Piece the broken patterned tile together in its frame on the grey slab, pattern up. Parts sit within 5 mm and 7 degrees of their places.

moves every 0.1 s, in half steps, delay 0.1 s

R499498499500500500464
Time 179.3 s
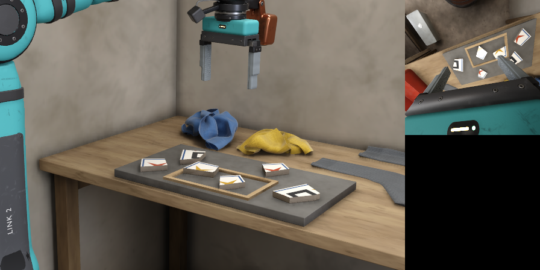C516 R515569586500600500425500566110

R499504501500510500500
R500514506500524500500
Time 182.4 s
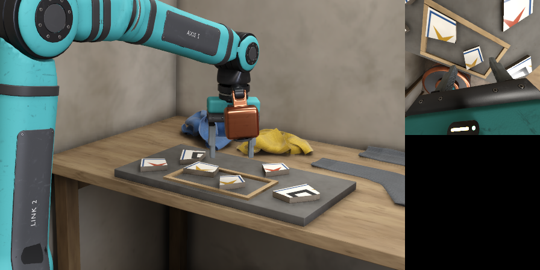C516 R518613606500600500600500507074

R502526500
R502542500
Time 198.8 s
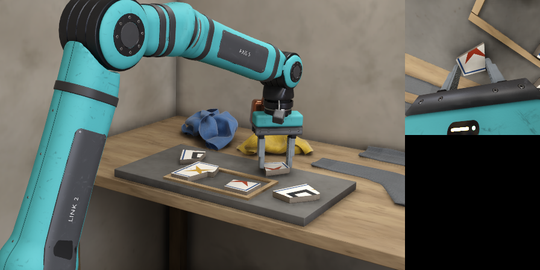C516 R546626630500600500401500487056

R475456459500542500500
R462466436500566500500
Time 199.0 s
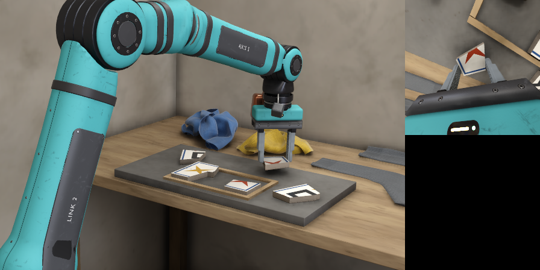C516 R545622629500600500400500491056

R452480419500584500500
R448490409500594500500
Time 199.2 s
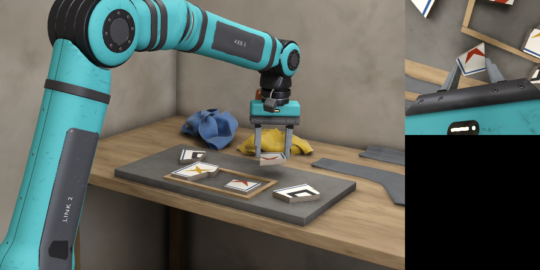C516 R543619625500600500400500507056

R452504416500586500500
R461518431500570500500
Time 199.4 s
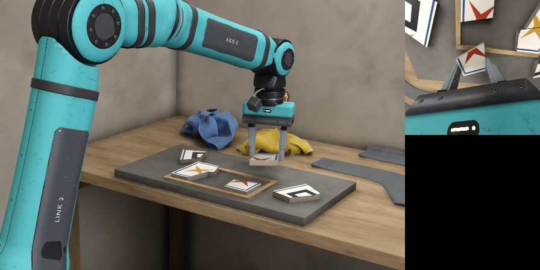C516 R538618618500600500406500533056

R475524455500548500500
R485518476
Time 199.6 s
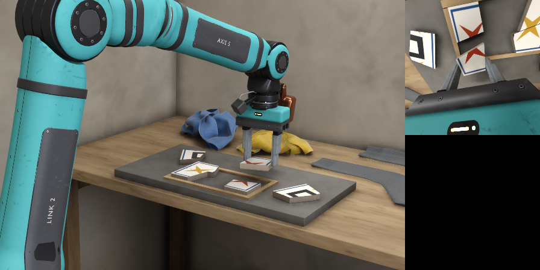C516 R535619612500600501413500550056

R493506490
hold
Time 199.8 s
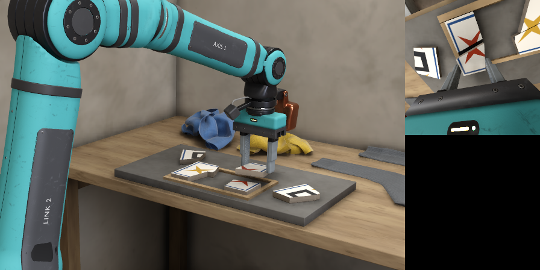C516 R533621609500600501422500562056

hold
R499506498
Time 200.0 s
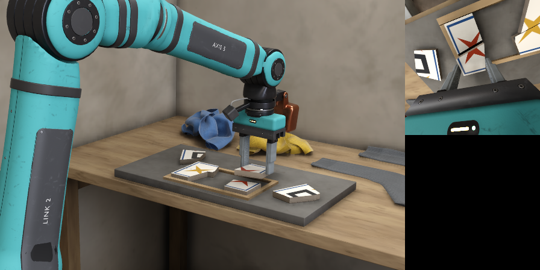C516 R533622608500600500422500563056

R497514500
R496522498
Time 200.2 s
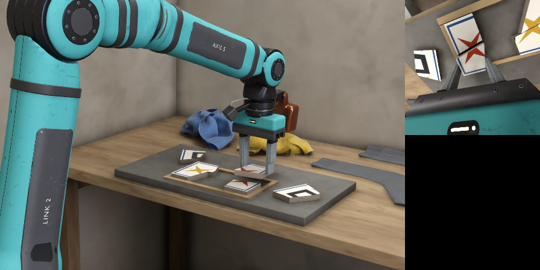C516 R533622608500600500422500563056

R496522498
R499520498
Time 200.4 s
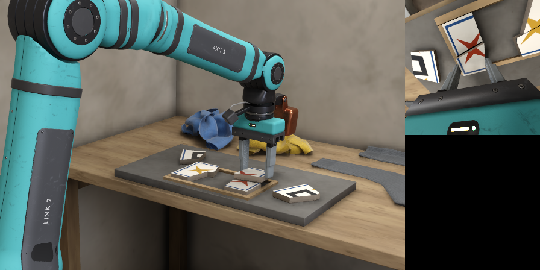C516 R533624608500600500422500563056

R500516497
hold
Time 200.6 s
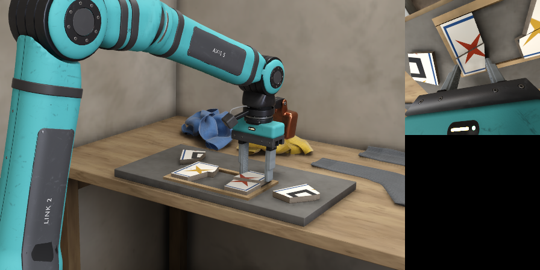C516 R533626608500600500422500563056

hold
R499498498
